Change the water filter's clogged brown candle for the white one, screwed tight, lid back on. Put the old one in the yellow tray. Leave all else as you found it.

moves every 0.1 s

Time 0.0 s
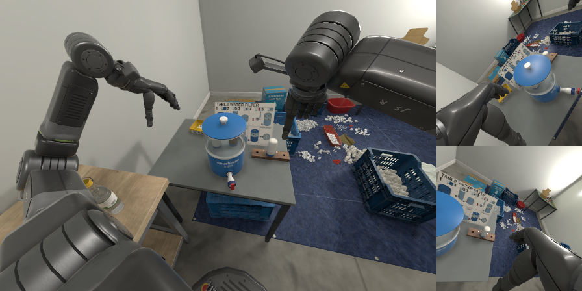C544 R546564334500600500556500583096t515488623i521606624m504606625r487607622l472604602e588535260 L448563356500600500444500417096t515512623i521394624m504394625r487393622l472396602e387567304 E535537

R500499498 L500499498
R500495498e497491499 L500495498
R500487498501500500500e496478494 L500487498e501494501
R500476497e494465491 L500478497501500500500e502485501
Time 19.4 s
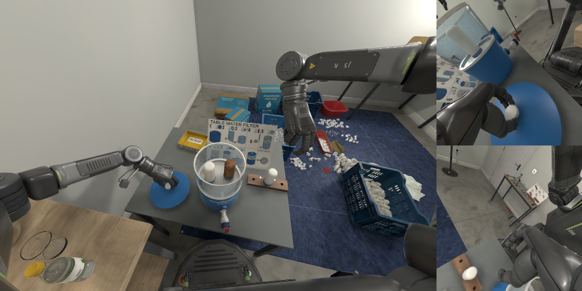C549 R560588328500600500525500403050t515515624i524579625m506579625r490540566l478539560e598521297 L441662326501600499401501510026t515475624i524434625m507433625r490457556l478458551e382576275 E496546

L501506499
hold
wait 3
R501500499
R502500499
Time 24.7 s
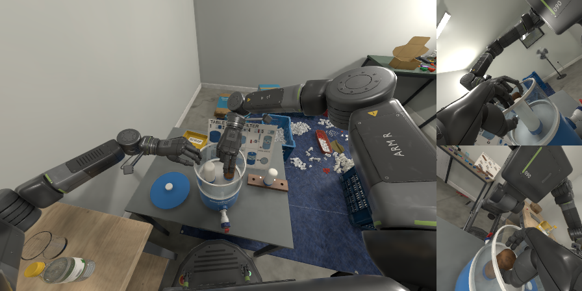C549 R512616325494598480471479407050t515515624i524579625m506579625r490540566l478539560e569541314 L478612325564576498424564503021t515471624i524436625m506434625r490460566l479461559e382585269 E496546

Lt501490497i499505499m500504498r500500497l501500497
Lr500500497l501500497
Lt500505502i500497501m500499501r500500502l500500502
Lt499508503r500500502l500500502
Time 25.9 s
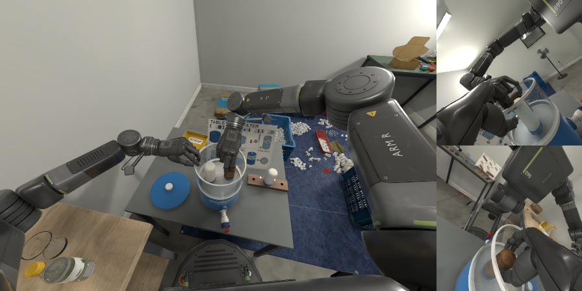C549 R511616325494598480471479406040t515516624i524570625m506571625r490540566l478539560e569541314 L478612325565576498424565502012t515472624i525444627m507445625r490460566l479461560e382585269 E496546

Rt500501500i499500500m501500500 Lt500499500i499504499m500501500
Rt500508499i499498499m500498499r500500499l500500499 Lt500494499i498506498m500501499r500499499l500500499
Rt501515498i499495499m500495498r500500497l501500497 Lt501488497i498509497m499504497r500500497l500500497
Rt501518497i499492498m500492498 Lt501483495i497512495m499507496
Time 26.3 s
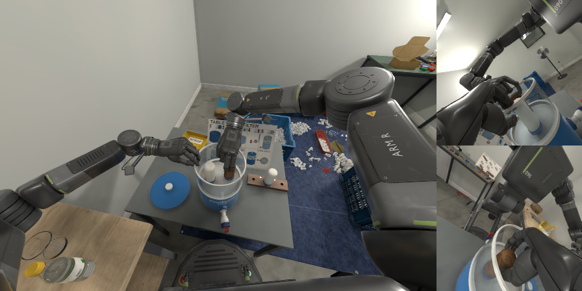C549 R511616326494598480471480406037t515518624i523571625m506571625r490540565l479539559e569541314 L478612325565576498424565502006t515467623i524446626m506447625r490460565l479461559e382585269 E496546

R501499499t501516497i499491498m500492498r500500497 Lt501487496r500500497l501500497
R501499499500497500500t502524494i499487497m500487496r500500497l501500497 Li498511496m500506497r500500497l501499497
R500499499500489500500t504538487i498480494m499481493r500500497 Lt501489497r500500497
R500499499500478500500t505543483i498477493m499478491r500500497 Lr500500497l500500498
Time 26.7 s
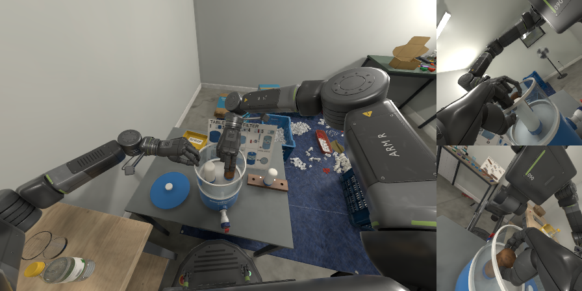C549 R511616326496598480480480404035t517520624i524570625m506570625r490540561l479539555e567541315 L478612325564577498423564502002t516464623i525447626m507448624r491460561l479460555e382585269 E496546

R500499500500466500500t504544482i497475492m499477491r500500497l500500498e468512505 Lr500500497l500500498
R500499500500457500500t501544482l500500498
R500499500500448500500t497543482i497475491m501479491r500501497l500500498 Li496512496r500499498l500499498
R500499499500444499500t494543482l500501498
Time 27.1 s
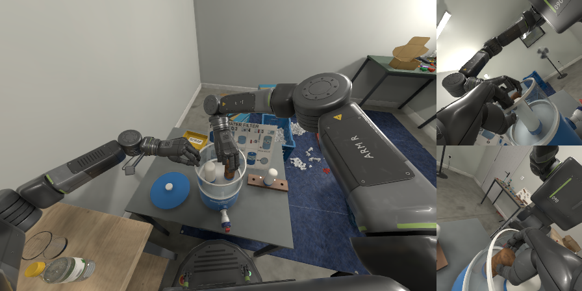C549 R511616326507598482537480409033t522521624i523570625m504568625r491540558l479539553e554544316 L478612325564577498423564502002t516464623i525446626m507448624r491460558l479460553e382585269 E496546

R500499499499441499500
R499499499499442499500e473493496 Lr499499498l500499499
R499499498499442499500r499501499l500501499e486498498
R498499497500441500500e495497499
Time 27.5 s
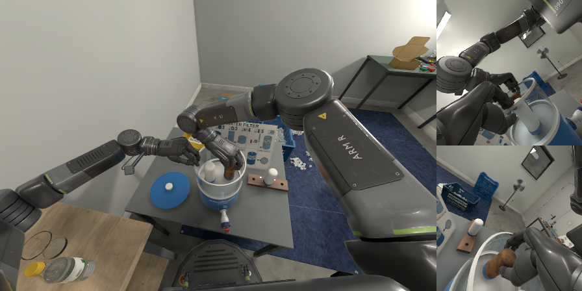C549 R511616326519598492591479463034t514521624i525568625m506570625r490541557l479541551e543542315 L478612325564577498423564502002t516465623i525446627m507448624r490459556l478459551e382585269 E496546

R499499497500442500500 Lr500498499
R499499497500442500500i496477492r500502499l500501500
R500499497500442499500e501472495
R500499497500442499500
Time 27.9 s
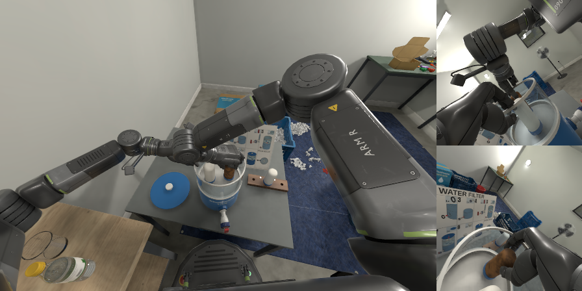C549 R511616326519598507593480529034t514521624i525569625m506570625r490543556l478542551e544536314 L478612325564577498423564502002t516465623i525446626m507449624r490457556l478459551e382585269 E496546

R501499497500443499500e517477496
R502499497500442500500
R502499497500443500500e546495500
R502499497500443500500e561503499
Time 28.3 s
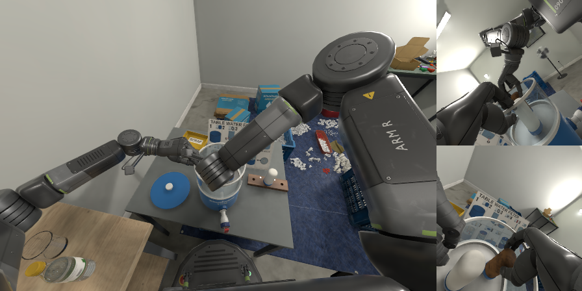C549 R510616326508598519537480591034t513521624i525569625m506571626r490543556l478542551e555528313 L478612325564577498423564502002t516465623i525447626m507449624r490457556l478459551e382585269 E496546

R503499498501443500500t505543482m499476489
R503499497501442500500e577500484 Lt501488496i496513495m499504498
R503499497500442500500e592517474
R504499498500444500500e595530466
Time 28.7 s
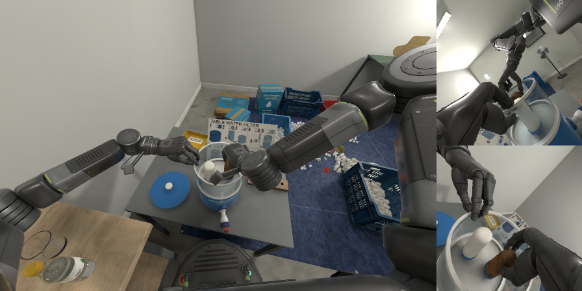C549 R510616325495598519471480594033t513521624i524569625m504570625r490543556l478542551e584529307 L478612325564577498423564502002t516465623i525447626m506448624r490457556l478459551e382585269 E496546

R504498499501452501500e576529465
R503498500501464501500e547518473
R502498501501480501500
hold
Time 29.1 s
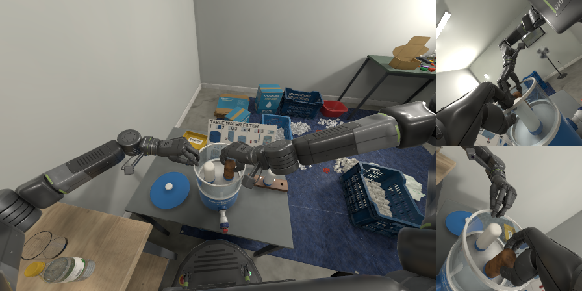C549 R510616325485598514428479566033t514521624i524569625m504570625r490543556l478542551e605537298 L478612325564577498423564502002t516465623i525447626m506448624r490457556l478459551e382585269 E496546

hold
R501498501500501501500
hold
Rt504539486i497478493m501477490
Rt502519496i498490498m501490497e503504499
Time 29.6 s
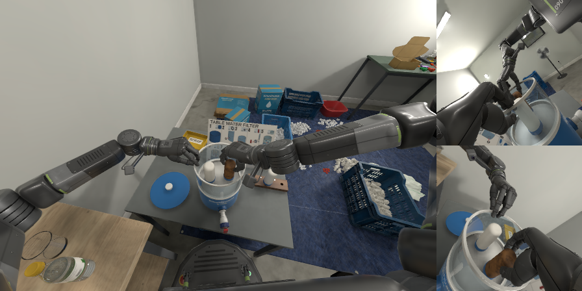C549 R510616325485598514428479566034t514521624i524569625m504570625r490543556l478542551e605537297 L478612325564577498423564502002t515465623i524447626m506448624r490457556l478459551e382585269 E496546

Rt500499500i500501500m500500501
R500499500500502500500m500501500e505508499
R500499499500504500500t500499500i500502500m500502500e503511500
R500499499500510501500t500499499i500502499m500502499e503519501
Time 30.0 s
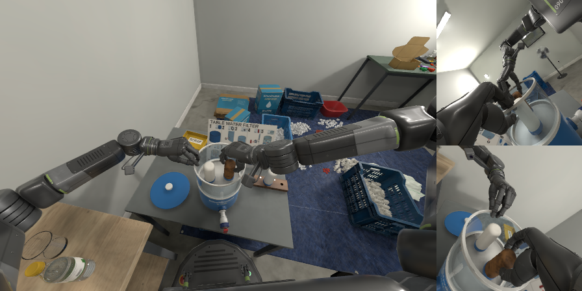C549 R510616325485598514429479568039t514518624i524571626m504572626r490543556l478542551e606540297 L478612325564577498423564502002t515465623i524447626m506448624r490457556l478459551e382585269 E496546

R500499499500518501500t500497499i500503499m499503499e496523506
R500499500500529500500t501496500i500506500m501506500r500498504l501498502
R498500499500538499500t501498501m502504500r500499504l500499503
R497499500500546500500t501500501i500503501m502502500r500498507l501498505e445515534
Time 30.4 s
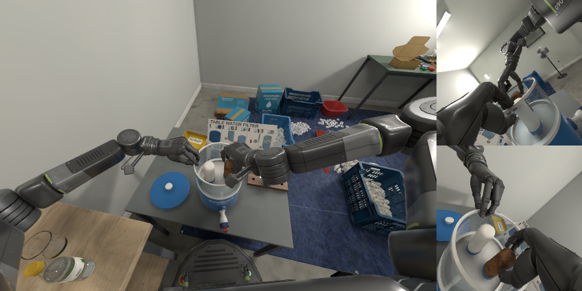C549 R510616326491598518457480588048t514514624i524576625m505577626r490542559l478541553e600548303 L478612325564577498423564502002t515465623i524447626m506449624r490457556l478459551e381585269 E496546

R497499500500553500500t501502500r500500504l500499503
R497499500500557499500m501499500r500500504l501498503e419504533
R497500499500558499500r500500502l501499503e416488526
R498498501501558498500t500501500r500500502e418473515
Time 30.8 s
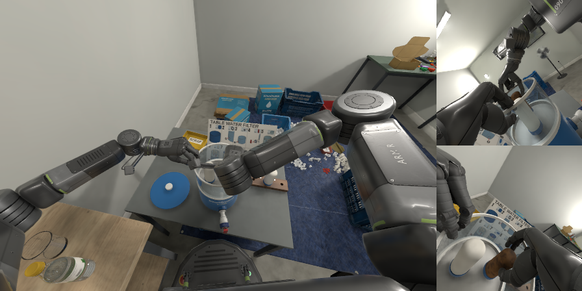C549 R510616326505598519527481594046t515516624i524577626m506577625r490541564l479539557e573550315 L478612325564577498423564502002t515465623i524447626m506448624r490457556l478459551e382585269 E496546

R499498502501558498500r500500502l500500502e429469506
R500498502500559499500e436466498
R501499501500559499500r500499501e446470494
R501497502501559500500r500499501e460483494 Lt502488496i496514494m500504498
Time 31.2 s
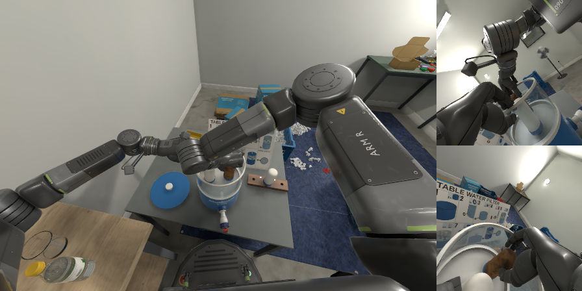C549 R511616326517598512580479556045t515516624i524577626m506576625r490541565l479539559e548539315 L478612325564577498423564502002t515465623i524447626m506448624r490457556l478459551e382585269 E496546

R502498502501558500500
R502498502500558501500
R503499501499558501500e500516502
R503499501500557501500
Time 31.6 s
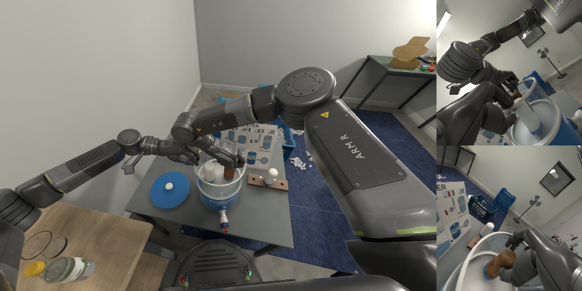C549 R511616326520598494594479472045t515517624i524577626m506576625r490540566l479539559e543542315 L478612325564577498423564502002t516465623i524448626m507449624r490457556l478459551e382585269 E496546

R503499500500557500500
R503500499500557500500
R503500499500557500500
R504499499500557501500e540505502
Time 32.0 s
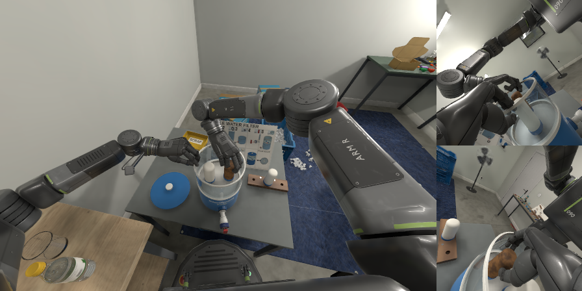C549 R511616326512598483555479419045t515517624i524577626m506576626r490540566l479539559e551548316 L478613325564577498423564502002t516465623i524448626m507449624r490457556l478459551e382585269 E496546

R504499499500557501500
R503499498500552501500
R502499498500543500500
R501498498500527500500e533504494
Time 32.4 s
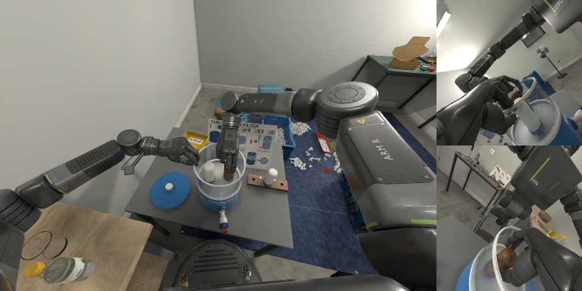C549 R511616326497598480481479404045t515517624i524577626m506577626r490540566l479539559e569548315 L478612325564577498423564502002t516465623i524448626m507449624r490457556l478459551e382585269 E496546

R501498499500513501500 L501500499500500499500
hold
hold
R500499499500499500500t500501500i499497499m500498499
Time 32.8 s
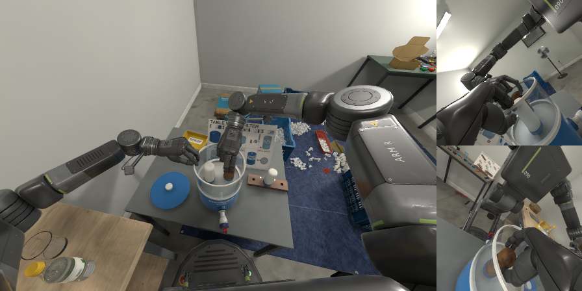C549 R512616326493598480470479407045t515517624i524577626m506577626r490540566l479539559e574549314 L478612325564577499423564501002t516465623i524448626m507449624r490457556l478459551e382585269 E496546

R500499498t500505500i499493499m500494499
R500499498500497500500m500495500
R500499498500495500500m500501500
R499499499500488500500t500504500i500499500m500498500
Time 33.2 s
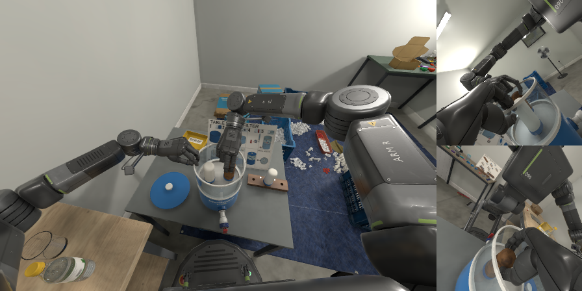C549 R511616325494598480472479406039t515519624i523572625m506574626r490540566l479539559e573549314 L478612325564577499423564501002t515465623i524448626m507449624r490457556l478459551e382585269 E496546

R499500499500480500500t501515497i500494499m500493498r500500498l500501499
R498500499501468500500t502525493i499489497m500487496r500500497l501500497 Li497512495
R498499498501459500500t501528492i499487497m499487496l501501497
R497499498500451500500t501528492i498485497m499486496r500500497
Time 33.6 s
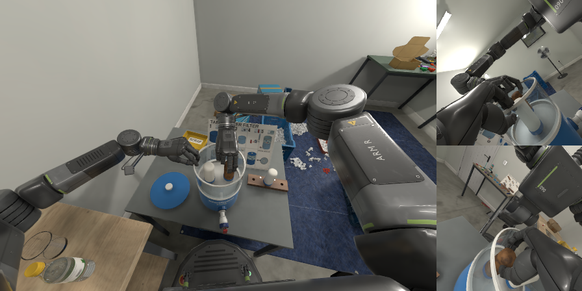C549 R511616325500598480503480402036t517521624i524571625m506573625r490540564l479539557e561550316 L478612325564577498423564501002t516465623i525448626m507449624r490457556l478459551e382585269 E496546

R497499498500445500500t500528492r500500497l501501498e454493500 L501500498
R497499498500442499500l500500498
R498499498500442499500r500500497l500500498e464482496
R498499498500441499500
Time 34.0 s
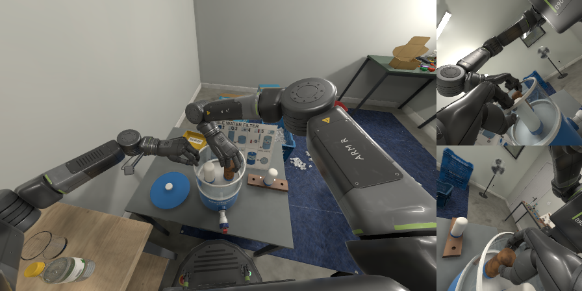C549 R511616325515598487574480436035t517522624i523571625m505572625r490540561l479540554e546546315 L478612325564577499423564501002t516465623i525448626m507449624r490457556l478459551e382585269 E496546

R498499498500441500500t499528491r500500497l500501498e486483496
R499499497500442500500
R499499497500442500500
R500499497500441499500t499527491r499501498l500501498
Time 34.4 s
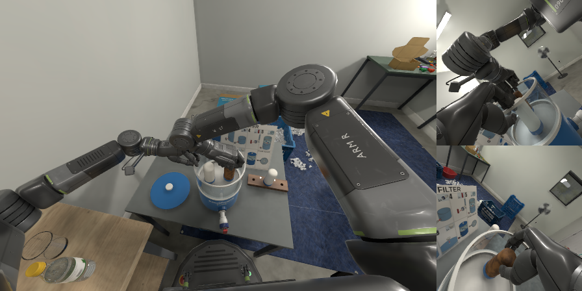C549 R510616326520598502598480507035t516522624i523571625m505573625r491540558l479541552e543539314 L478613325564577499423564501002t516465623i525448626m507449624r490457556l478459551e382585269 E496546

R500499497500442499500
R501499497500443500500
R501499497500443500500i499486496r500502499
R502500497500443500500e541488499
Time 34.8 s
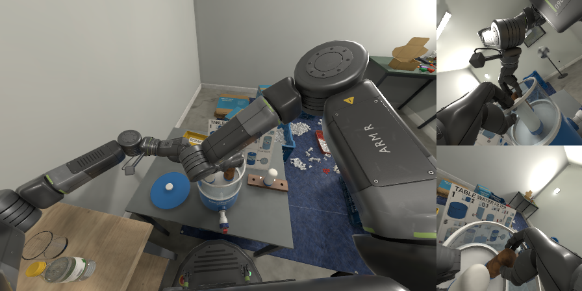C549 R510616326513598516563479574035t514522624i523571625m505573625r490541556l478542551e549530313 L478613326564577499423564501002t516465623i525448626m507449624r490457556l478459551e382585269 E496546

R502499497500443500500e556502499
R503499498500443500500
R503500498500443501500e575497486
R502500498500442501500e589513477
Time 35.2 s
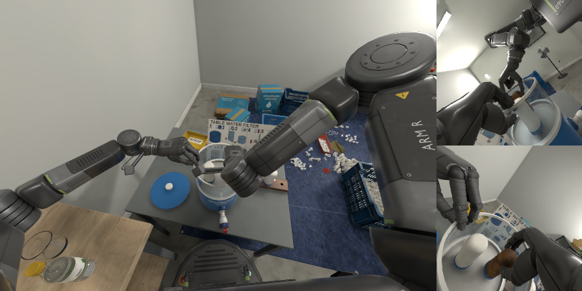C549 R510616325499598520493480598035t513521624i523570625m505572625r490542556l478542551e573528311 L478612325564577499423564501002t516465623i525448626m507449624r490457556l478459551e382585269 E496546

R503499499500443501500e598529467
R503499500501450501500e581531465 Le500500500
R503499501501461501500t504528492i499488497e553522471
R501499501501477501500
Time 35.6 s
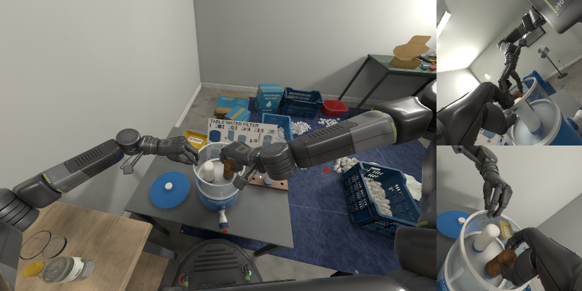C549 R510616324487598515434480572035t513521624i524570625m505573625r490542556l478542551e603537299 L478612325564577499423564501002t516465623i525449626m507449624r490457556l478459551e381584269 E496546

R500499501 Lt503487496m499503499
hold
R500499501
hold
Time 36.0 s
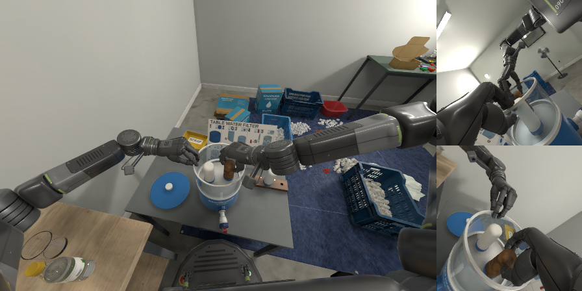C549 R510616324485598514428479566035t513521624i524570625m506573625r490542556l478542551e605537297 L478612325564577499423564501002t516465623i525448626m506449625r490457556l478459551e382585269 E496546

Rt502515497i499494499m500493498e502505500
Rt499500500i500499500m500499500
R500499501500502500500t500499500i500501500m500501500e502508500
R500500500500503500500t500499500i500502500m500502500e502512500
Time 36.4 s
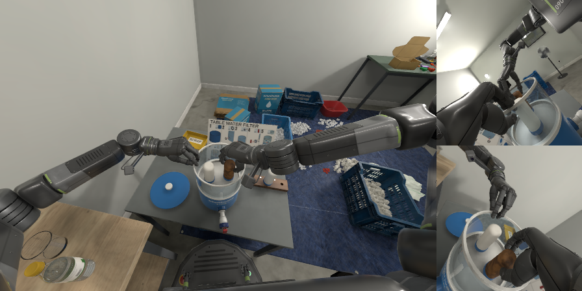C549 R510615324485598514429479567039t513518624i524571625m506573626r490542556l478542551e606538297 L478612325564577499423564501002t516465623i525448626m506449625r490457556l478459551e382584269 E496546

R500500500500508500500t500499500i500503500m500503500e501517502
R500499500500516500500t500499500i500503500m500503500e499524505
R499500499500526500500t500497500i500503500m500503500
R498499499500536500500m500501500
